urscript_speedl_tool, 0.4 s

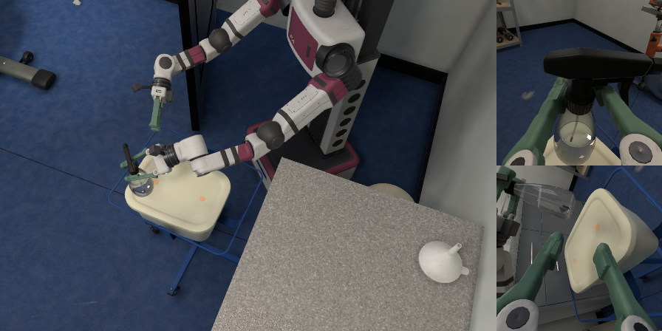R -259 1366 933, -11 36 -93, -4 93 37, 42. L -305 1274 702, -93 25 -27, -36 -43 83, 24. Camera 2144, 3 87 50, 100 -4 0

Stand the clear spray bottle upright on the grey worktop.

speedl(in_tool([0.000, 0.000, 0.000, 0.00, 0.00, 0.00]), a=5) # right
rq_move(148) # right
speedl(in_tool([0.026, -0.005, -0.001, 0.17, -0.05, 0.51]), a=5) # left
rq_move(255) # left
